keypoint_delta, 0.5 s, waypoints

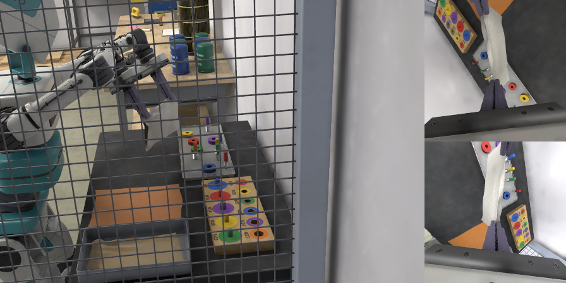R -267 676 1812, 45 87 -21, 78 -50 -37, 3. L -188 676 1982, 45 87 -21, -79 50 37, 2. Base. Camera 1756, -2 40 92, 100 5 0

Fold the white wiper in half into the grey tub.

R500501499503497497496502501 L501500499503498500496502503 B500500433
